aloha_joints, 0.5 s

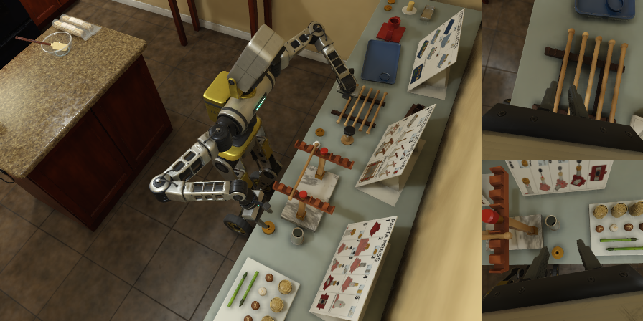R joints 91 108 -82 133 -92 70 17, 338 -389 263, 45 8 -89, 17 -98 0, 55. L joints 88 77 -113 106 -121 81 128, 367 484 92, 0 44 -90, 100 1 0, 23. Torso joints 459. Base. Camera 633 -856 1572, -33 42 -84, 87 49 -10
[1.529, 1.347, -1.980, 1.851, -2.109, 1.407, 2.234, 0.21, 1.581, 1.882, -1.430, 2.323, -1.599, 1.224, 0.289, 0.50, 0.459, 0.000, 0.000, 0.000]

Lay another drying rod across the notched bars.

[1.384, 1.255, -2.035, 1.709, -2.164, 1.221, 2.302, 0.21, 1.580, 1.882, -1.430, 2.323, -1.599, 1.224, 0.289, 0.50, 0.459, 0.000, 0.000, 0.000]
